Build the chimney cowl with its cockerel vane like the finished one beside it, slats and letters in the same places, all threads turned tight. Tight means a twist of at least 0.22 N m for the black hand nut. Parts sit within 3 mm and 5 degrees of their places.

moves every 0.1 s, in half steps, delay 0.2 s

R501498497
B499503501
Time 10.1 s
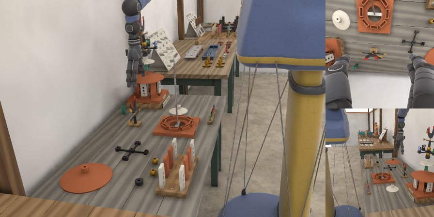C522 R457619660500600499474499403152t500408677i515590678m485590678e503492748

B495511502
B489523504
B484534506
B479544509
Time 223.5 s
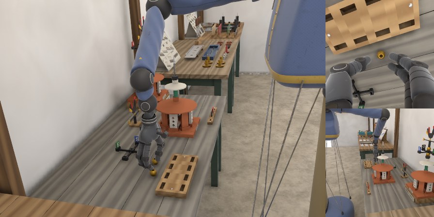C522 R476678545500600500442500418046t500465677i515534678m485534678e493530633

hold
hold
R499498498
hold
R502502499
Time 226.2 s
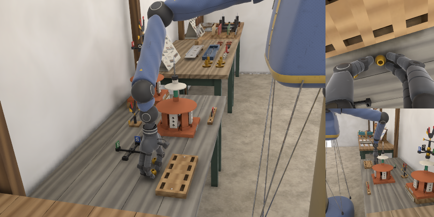C522 R476688545499600499443499418030t500473677i515526678m485526678e494538630

Rt500505500i500496500m500495500
Rt500501500i500500501m500495500
Rt500503499i500498499m500498499
Rt500507497i500495498m500496498
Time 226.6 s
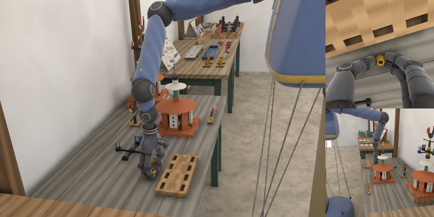C522 R476688545499600499443499418023t500477677i515523678m485521678e494538630

Rt500511496i500492497m500494497
Rt500508497i500494498m500495498
Rt500508497i500493498
hold
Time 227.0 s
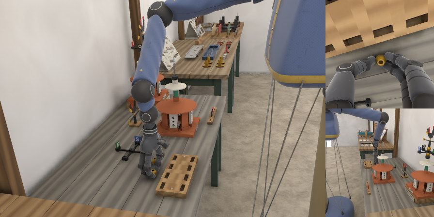C522 R476688545499600499443499418020t500478676i515522678m485520678e494538630

Rm500495498
Rt500508497m500494498
hold
R502496499t500509497i500492498
R502482499
R501464502
R507438517i500492497m500493498e497456529
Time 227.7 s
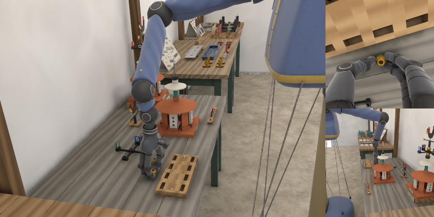C522 R476687545499600499443499418020t500478676i515522678m485520677e494537631

R512418536t500510497i500491497e499436550
R517408557t500511496
R520410568
R522412576m500493498
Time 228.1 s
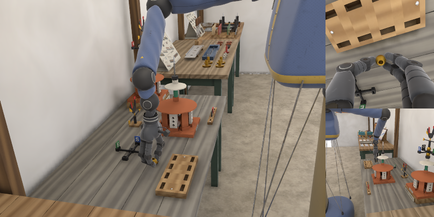C522 R477674550498600499443498418020t500478676i515522678m485519677e494529637

R522416576e523432583
R523416578e528428583
R525418577e533434580
R525416577e539436581
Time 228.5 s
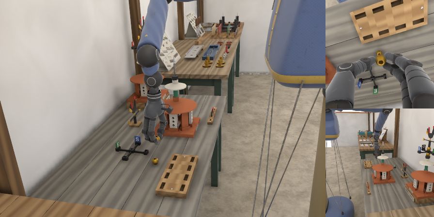C522 R482657566498600499443498418020t500478676i515522678m485519678e497515655

R526418579e545436585
R524418580e549440580
R523420583e557442585
R524420580e561442581
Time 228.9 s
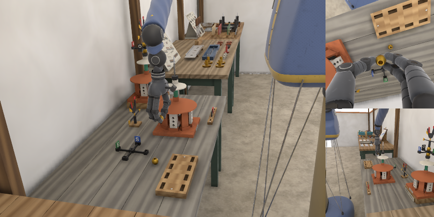C522 R487637586498600499443498418019t500479676i515521678m485520678e508497677

R524418580e566442578
R526420579e572446580
R523418578e576446575
R524418580e581448572
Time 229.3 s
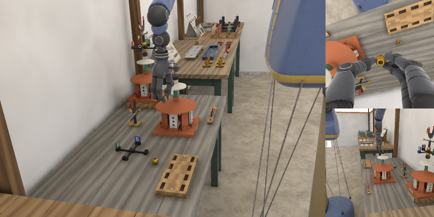C522 R492623601498600499443498418019t500479676i515521678m485520678e519487690

R524420580501502497500e585458570
R524420580e590456568
R522422581
R523422583
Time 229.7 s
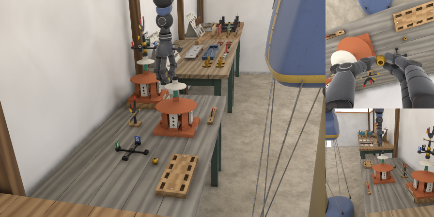C522 R497606618498600499442498418019t500479676i515521678m485520678e536476706

R523422583
R523426587e602478557
R523436590e600486551
R519454592e593502548
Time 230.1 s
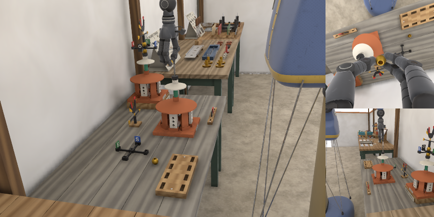C522 R502591637498600499442498418019t500479676i515521678m485520678e557469720

R517476588e581518541
R511500564e553520528
R506514533
R500512509
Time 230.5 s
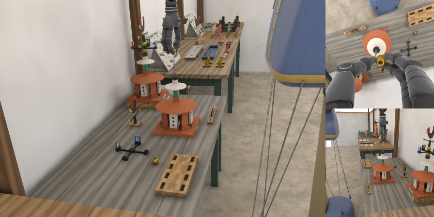C522 R506583656499600498442498418019t500479676i515521678m485520678e577468730

hold
hold
R504496498
hold
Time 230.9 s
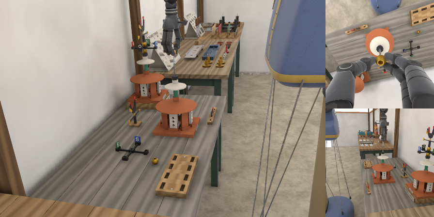C522 R505586658499600499442499418019t500479676i515521678m485520678e579470732

hold
R501500497
R503504496
R505506497
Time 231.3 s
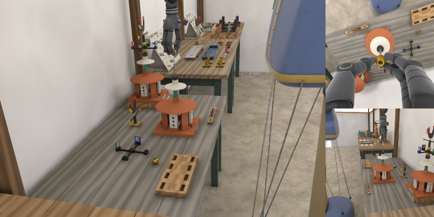C522 R506586659499600499442499418019t500479676i515521678m485520678e580470732

R505508497
R504508498
R503508496
R501508497
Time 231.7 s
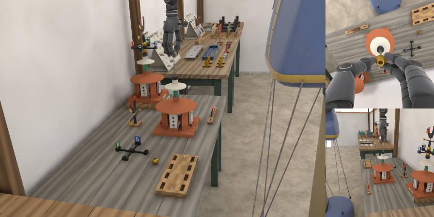C522 R506588659499600499442499418019t500479676i515521678m485520678e580471732

R501506497
R501504497
R503500496
hold
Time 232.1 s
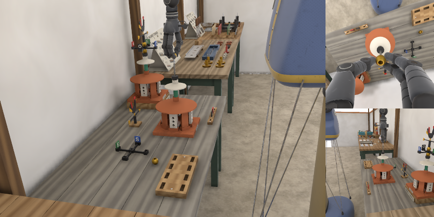C522 R506590659499600499442499418019t500479676i515521678m485520678e579473732

hold
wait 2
R501508497t500509497i500491497m500492497
R501518497
R503526496
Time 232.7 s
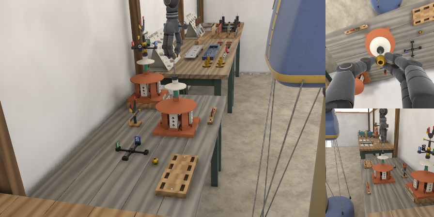C522 R506590659499600499442499418019t500479676i515521678m485520678e579473732

R504528498e496512502
R504530498
R501530497
R503540496
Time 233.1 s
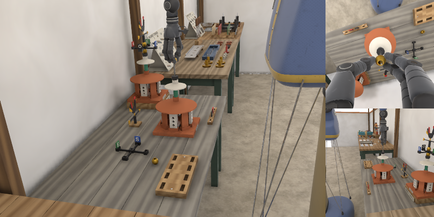C522 R506597659499600499442499418019t500479676i515521678m485519677e577475732

R504548498
R502554499
R502550499e492524502
R504536498
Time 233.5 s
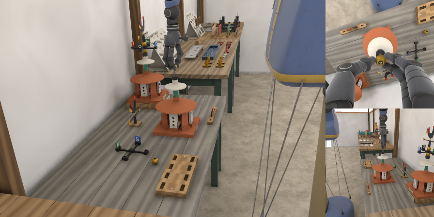C522 R506606658499600499442499418019t500479676i515521678m485519678e575479732

R504518498
R504506498
hold
R502500499
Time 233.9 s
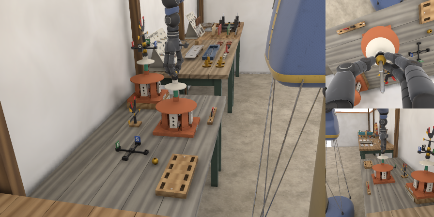C522 R506613658499600499442499418019t500479676i515521678m485520677e572483731

hold
Rt500507498i500493498m500494498
R502502499t500502499i500498499m500498499
Rt500499500i500501500m500501500
R504500498t500498500i500502500m500502500
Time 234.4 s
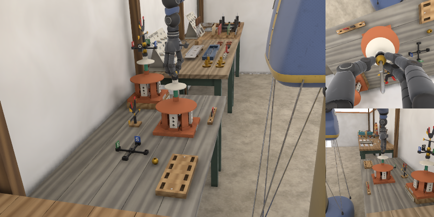C522 R506613658499600499442499418019t500479676i515521678m485520678e572483732

R504494498t500497500i500503500m500503500
R503480496t500496500i500504500m500504500
R503466496t500488500i500513500m500513500
R501442497t500480500i500519500m500520500
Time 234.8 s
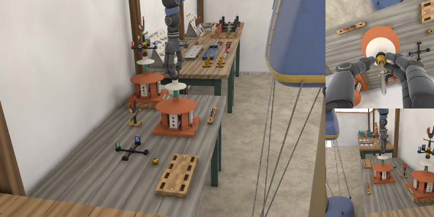C522 R506613659499600499442499418025t500476676i515525678m485523678e572483732

R500422496t500475500i500524500m500525500e521466500
R500410496t500473500i500526500m500526500e522458499
R500410496t500475500i500524500m500525500e522462499
R498418496501496497500e518468500
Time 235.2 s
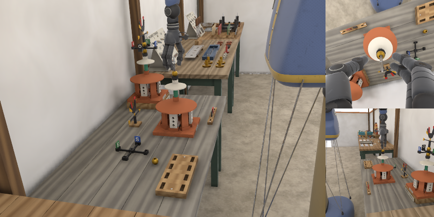C522 R506601659499600499442499418070t500453676i515546678m485545678e576478732

R496434493501490497500e510474497
R488466486500480500500e494484492
R478496480500472500500
R467520472502466499500
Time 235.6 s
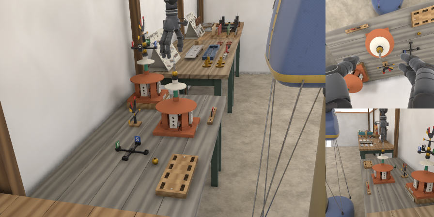C522 R505585657499600499449499414111t500433676i515566678m485566678e578470731

R461536464502462499500
R455548458500460500500
R452556457498462501500e435518471
R451562454499462503500e429522465
